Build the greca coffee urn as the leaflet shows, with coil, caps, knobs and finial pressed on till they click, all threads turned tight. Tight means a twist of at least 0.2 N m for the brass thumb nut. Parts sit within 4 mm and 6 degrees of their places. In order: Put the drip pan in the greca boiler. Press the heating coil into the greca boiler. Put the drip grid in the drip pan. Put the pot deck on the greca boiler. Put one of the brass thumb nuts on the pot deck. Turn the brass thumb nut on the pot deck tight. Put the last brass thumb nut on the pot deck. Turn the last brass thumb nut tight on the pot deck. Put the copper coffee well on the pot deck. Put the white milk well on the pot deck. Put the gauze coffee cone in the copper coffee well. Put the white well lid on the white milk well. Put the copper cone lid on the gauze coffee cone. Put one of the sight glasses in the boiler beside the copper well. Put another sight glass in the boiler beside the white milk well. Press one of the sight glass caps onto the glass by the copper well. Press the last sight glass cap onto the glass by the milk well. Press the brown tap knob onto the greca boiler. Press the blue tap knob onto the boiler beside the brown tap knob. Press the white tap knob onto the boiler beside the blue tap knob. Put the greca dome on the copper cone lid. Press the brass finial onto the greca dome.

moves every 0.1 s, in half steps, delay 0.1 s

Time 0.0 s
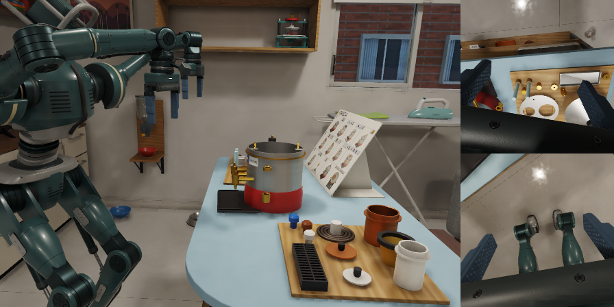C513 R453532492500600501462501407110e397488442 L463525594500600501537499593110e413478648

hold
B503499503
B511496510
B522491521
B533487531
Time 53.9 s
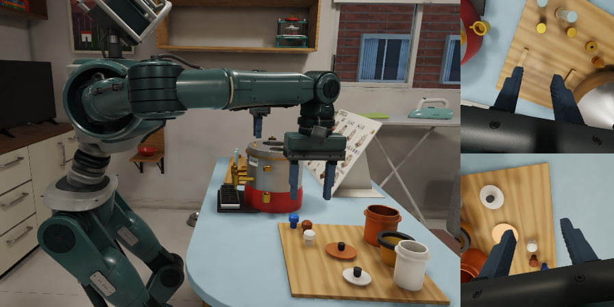C513 R541559413500600500400500497057e472505384 L526560577501600500487500599036e469514620

L482542618500492500500
L481542620500494500500
L480542617500494500500
L481542615500494500500
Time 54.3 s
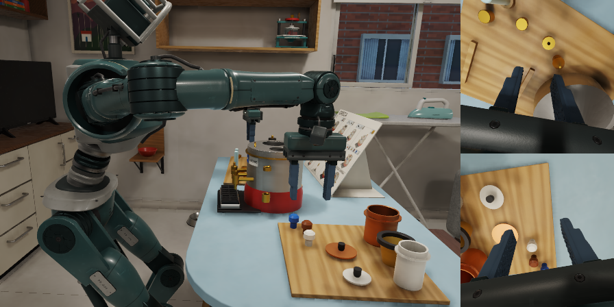C513 R541558413500600500400500497057e472505384 L522569602500600500482500598036e454518630

L480542617502494501500e450500520
L479544619502494501500
L479544619500494500500
L480544617500494500500
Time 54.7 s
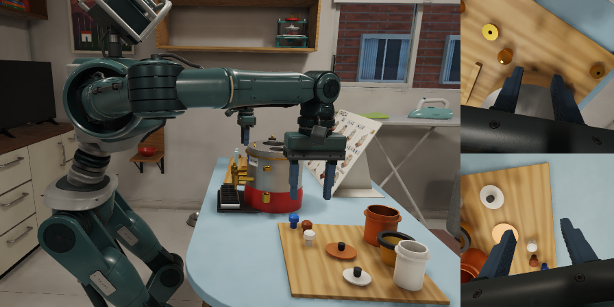C513 R541558413500600500400500497057e472505384 L517579628500600500477500597036e444519634

L481542615503494499500
L481542605503494499500
L486544573
L495542538500498500500
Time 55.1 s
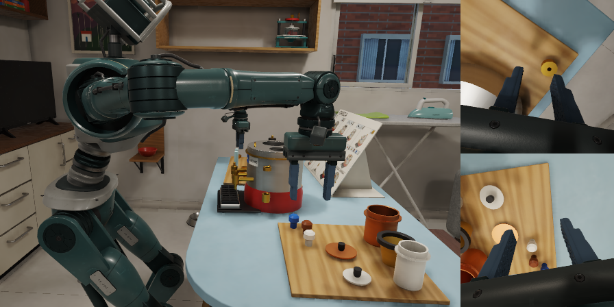C513 R541558413500600500400500497057e472505384 L513588651500600500473500596036e441522635

L500526513
hold
hold
hold
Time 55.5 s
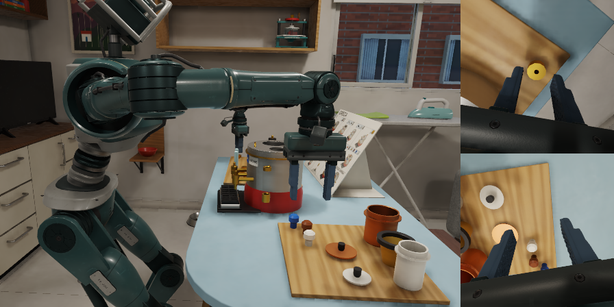C513 R541558413500600500400500497057e472505384 L513593654500600500473500596036e442524635

L500500500
hold
L500510500
L500524500
L501534498
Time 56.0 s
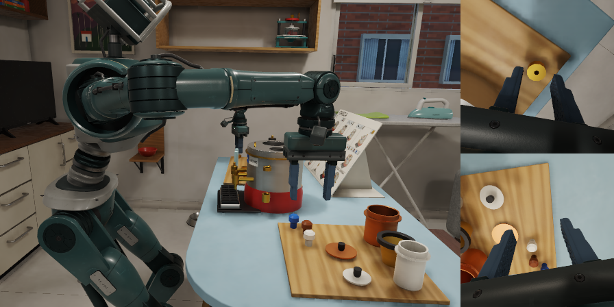C513 R541558413500600500400500497057e472505384 L513594654500600500473500596036e442524635

L503532499
L500524500
hold
hold
